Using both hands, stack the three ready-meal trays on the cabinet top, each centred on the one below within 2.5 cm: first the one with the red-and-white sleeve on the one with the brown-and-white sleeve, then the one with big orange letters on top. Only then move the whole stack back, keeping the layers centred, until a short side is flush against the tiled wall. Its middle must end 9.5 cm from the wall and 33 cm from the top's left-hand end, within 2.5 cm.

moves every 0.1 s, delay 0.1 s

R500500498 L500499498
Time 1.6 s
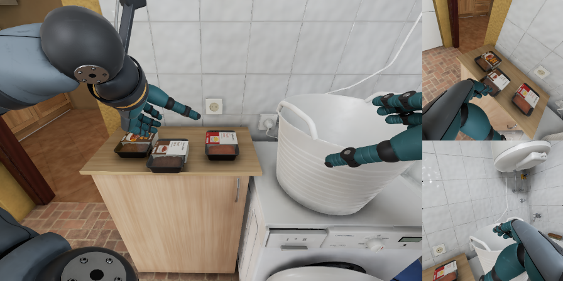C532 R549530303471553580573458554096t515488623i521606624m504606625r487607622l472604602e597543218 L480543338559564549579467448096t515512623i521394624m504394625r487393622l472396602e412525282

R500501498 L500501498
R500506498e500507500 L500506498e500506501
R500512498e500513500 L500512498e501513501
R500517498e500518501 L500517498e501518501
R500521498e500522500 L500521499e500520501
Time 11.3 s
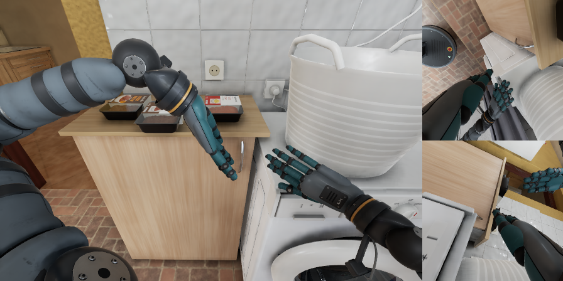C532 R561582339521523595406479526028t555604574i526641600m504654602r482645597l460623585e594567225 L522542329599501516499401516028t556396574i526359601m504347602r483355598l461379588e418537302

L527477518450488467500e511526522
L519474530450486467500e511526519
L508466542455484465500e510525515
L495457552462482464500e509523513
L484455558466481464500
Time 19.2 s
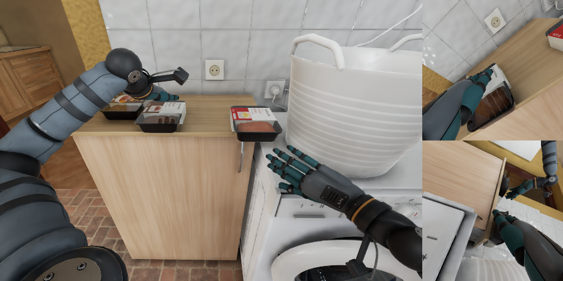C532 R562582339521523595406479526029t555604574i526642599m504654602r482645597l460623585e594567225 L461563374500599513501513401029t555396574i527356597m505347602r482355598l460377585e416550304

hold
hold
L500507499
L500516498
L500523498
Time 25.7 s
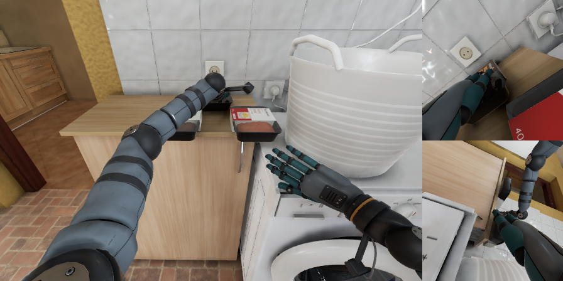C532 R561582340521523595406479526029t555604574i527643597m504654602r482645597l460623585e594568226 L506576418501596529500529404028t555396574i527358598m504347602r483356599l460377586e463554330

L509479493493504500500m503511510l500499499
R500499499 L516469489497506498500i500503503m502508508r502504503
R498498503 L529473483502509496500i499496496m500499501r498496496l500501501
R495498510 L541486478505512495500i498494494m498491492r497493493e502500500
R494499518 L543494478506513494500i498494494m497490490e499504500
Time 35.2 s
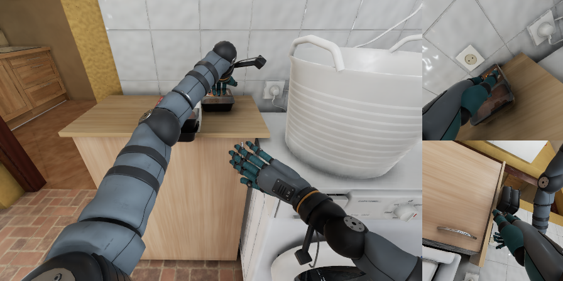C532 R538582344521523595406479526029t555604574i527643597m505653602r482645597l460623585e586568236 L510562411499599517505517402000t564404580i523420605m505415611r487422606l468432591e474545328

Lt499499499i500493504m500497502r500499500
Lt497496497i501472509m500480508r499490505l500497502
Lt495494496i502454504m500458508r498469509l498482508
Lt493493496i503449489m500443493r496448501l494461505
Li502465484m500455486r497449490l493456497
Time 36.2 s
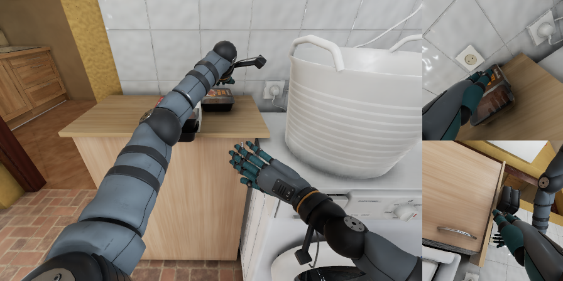C532 R538582344521523595406479526029t555604574i527643597m505653602r482645597l460623585e586569236 L510562411499599517505517402028t556396575i527357597m504349604r482357599l460378586e474545328

L502518503t500500499
L501526503
L501531502t499499500
L500527500
L502520497
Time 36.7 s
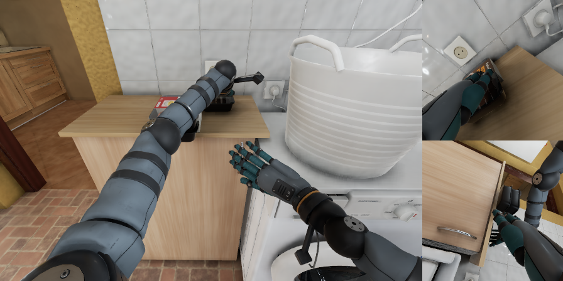C532 R538582344521523595406479526029t555604574i527643597m505653602r482645597l460623585e586569236 L511574414499598518505518402031t556396574i527356596m504344599r482354596l460377585e473550329

L509517495498501501500
L517513490496502501500t501500500m501506507r501504504
L520511476495503500500i502503504m502507510r502504505e497501500
L516510462495504501500m503509511l501503503e484505502
L508509453494503501500t498499500i502505506m503510512r503507509l500503503e478508500
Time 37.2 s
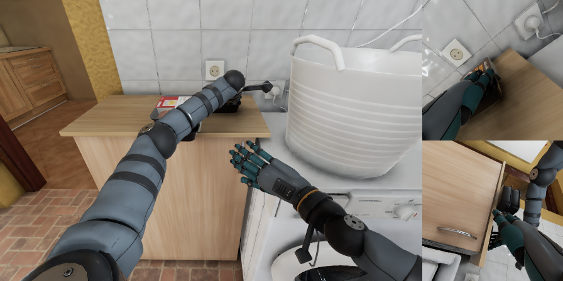C532 R539582344521523595406479526029t555604574i527643597m505653602r482645597l460623585e586568236 L518576406499597523503523403035t557396574i526352591m503340594r481350591l460377585e468554330

R499499498 L501508451t499500500i502506507m503511513r503508510l500502502
L497509451i501506508m502511513r502508510l499499499
R499499499 L497510452493501500500m501512514r501507508l499499498
L498510452i500506508m500513514r500508509
L498510451492501501500i499509510m500513515r500509510
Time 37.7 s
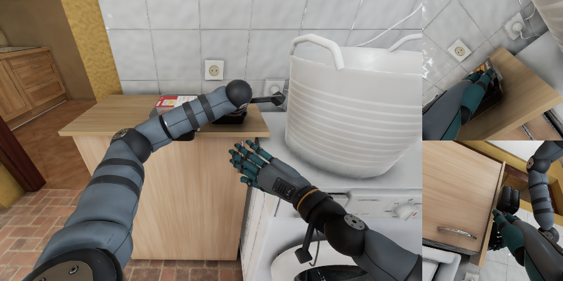C532 R538581344521523595406479525029t555604574i527643597m505653602r482645597l460623585e586568236 L518576382501597524501524403033t556396574i528354594m506342596r484352594l460377585e456556328

L498510452492501502500m500512513
L498511454i498508509m499512513r499509510
L498512462m499514514r499509510l500500501
L498511472r499509510
L499504483i498508508m499514514r499510510
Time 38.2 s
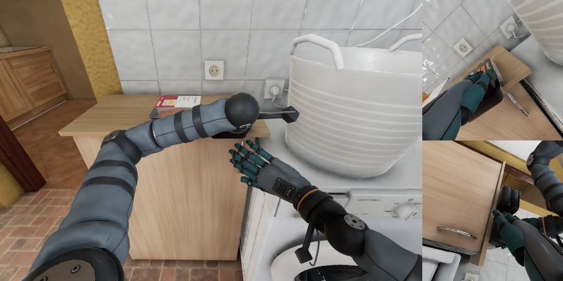C532 R538581344521523595406479526029t555604574i527643597m505653602r482645597l460623585e586568237 L517575364501597524500524403031t556396574i527355596m505344599r483354596l460377585e453557328

L500495492492501501500m500514514
L500482498m500514514l500500499e506490501
L499473504495502500500m500512512e507487501
L498475519500504498500i500497497m500509508r500497498l500500499e498491499
L498485534504506497500i501494494m500494494r500493493
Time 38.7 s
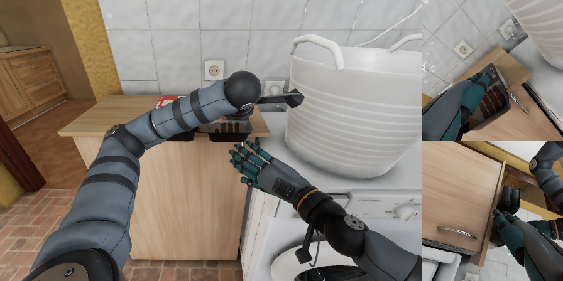C532 R538581344521523595406479526029t555604574i527643597m505653602r482645597l460623585e586567236 L517565365502598520496520402020t556396574i526363603m504360615r482362605l460377585e454552328

L497493542505508496500m500490491r500493493
L497496545506508495500m500490491
L497497545507508495500m500493493
R500500499 L497498544508508495500i500499499
R501500506 L497498542508508496500
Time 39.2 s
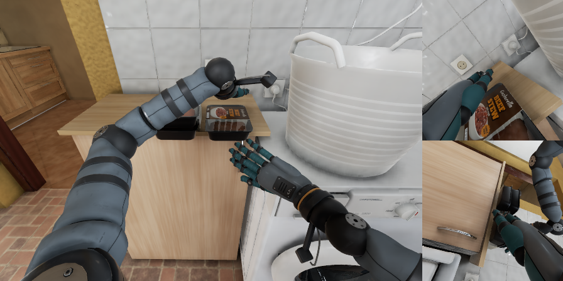C532 R538580344521523595406479526029t555604574i527643597m505653602r482645597l460623585e587567236 L516563388512595528485529406028t556396574i527357597m504349604r482356598l460377585e450553327

R501500513 L497498538507507496500
R500500514 L498499528505505497500
R501499512 L499499518504503498500
R501499506 L500498507
hold
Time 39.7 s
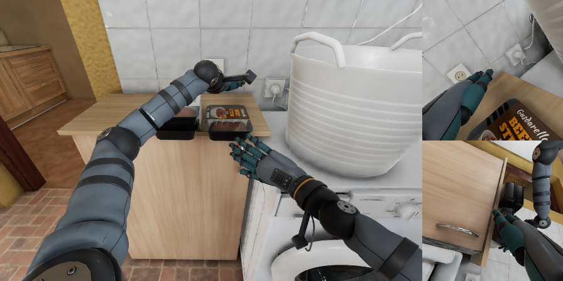C532 R539581351521523595406479526029t555604574i527643597m505653602r482645597l460623585e583567240 L515562404520592534477538410030t556396574i527356597m504347602r482356598l460377585e451554327

hold
L499499499
R500500499
Li500501501
Lt501500500i499509508m500503503
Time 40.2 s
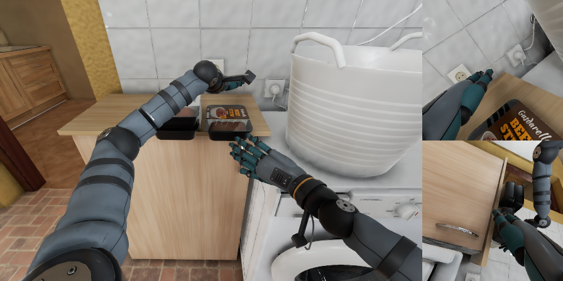C532 R539581351521523595406479526029t555604574i527643597m505653602r482645597l460623585e583567240 L515562405520592534477539411030t556396574i527356597m504347602r482356598l460377585e451554327

Lt504503502i498530516m500520514r501510508l501503504
Lt507505502i497550512m501546516r503534516l503518512
Lt505505504i498549502m501559507r504551511l506537513
Lt505505503i499534492m500546495r503549499l506543504
Lt504503502m500524493r502530494l504532496
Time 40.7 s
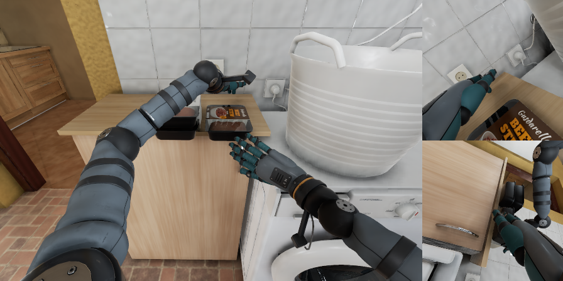C532 R539581351521523595406479526029t555604574i527643597m505653602r482645597l460623585e583567240 L515562405520592535477539411000t562402578i524414608m505407615r486406611l466412598e451554327

Lm500509496r501514497l502517495
Lt501501501r501507498l501507498
Lt500501501m500501499l501505498
L500499498500501500500e499494499
Le498489499
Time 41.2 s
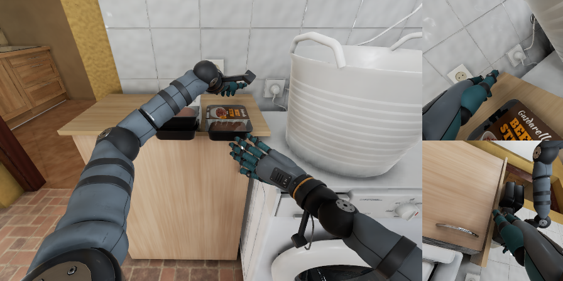C532 R539581351521523595406479526029t555604574i527643597m505653602r482645597l460623585e583568240 L515563405520592534477539411000t564404580i524420604m505416611r487421606l468431592e451554327

L500499498e497489498
Le499490499
hold
Le500492499
Le500489499
